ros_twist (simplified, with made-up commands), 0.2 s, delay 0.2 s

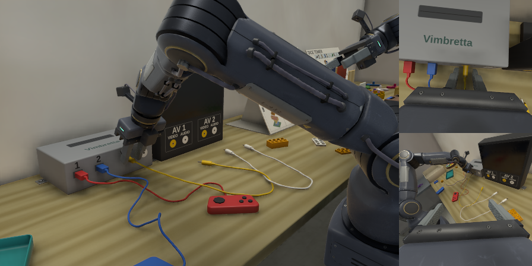R 342 -99 270, 29 86 -42, 85 -44 -30, 110. L 600 361 55, 46 6 -88, 13 -99 0, 31. Camera -126 736 365, 74 -61 -29, -63 -77 1

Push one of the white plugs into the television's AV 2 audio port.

right_twist: {linear: {x: 0.001, y: 0.000, z: 0.000}, angular: {x: 0.00, y: 0.00, z: 0.00}}
right_gripper: {position: 0.110}
left_twist: {linear: {x: -0.034, y: -0.018, z: 0.065}, angular: {x: 0.00, y: 0.00, z: 0.00}}
left_gripper: {position: 0.031}
